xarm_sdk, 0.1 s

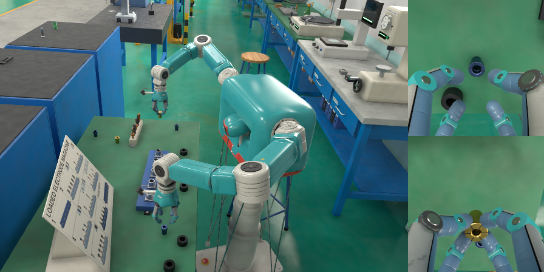R 338 -466 106, 0 2 -100, -89 -45 -1, 15, tips 0 -14 121, 15 0 121, 0 14 122, -14 0 121. L 470 263 82, 1 -1 -100, 45 -89 1, 37, tips 0 26 123, 25 0 123, 0 -25 123, -26 0 123. Base. Camera 672 1128 936, -30 -81 -51, -95 31 7
right.set_servo_cartesian([337.5, -465.6, 106.4, -179.4, 0.8, -63.1])
right.set_gripper_position(103)
right.move_thumb(0.0, -14.2, 121.1)
right.move_index(14.7, 0.0, 121.4)
right.move_middle(0.0, 14.4, 121.8)
right.move_ring(-14.1, 0.0, 121.1)
left.set_servo_cartesian([470.0, 263.1, 81.9, 179.4, -0.3, 26.9])
left.set_gripper_position(252)
left.move_thumb(0.0, 25.7, 123.1)
left.move_index(25.4, 0.0, 123.1)
left.move_middle(0.0, -25.2, 122.7)
left.move_ring(-25.6, 0.0, 123.1)
base.move(0.0, 0.0, 0.0)

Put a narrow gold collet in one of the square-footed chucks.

right.set_servo_cartesian([351.7, -405.8, 110.1, -179.4, 0.9, -63.1])
right.set_gripper_position(2)
right.move_thumb(0.0, 13.1, 99.7)
right.move_index(-23.1, 0.0, 88.5)
right.move_middle(0.0, -23.6, 86.9)
right.move_ring(23.6, 0.0, 88.3)
left.set_servo_cartesian([470.6, 264.5, 77.6, 179.6, -0.3, 26.9])
left.move_thumb(0.0, 24.9, 123.1)
left.move_index(25.1, 0.0, 123.3)
left.move_middle(0.0, -25.3, 122.6)
left.move_ring(-25.9, 0.0, 123.2)
base.move(0.1, 0.0, 0.0)
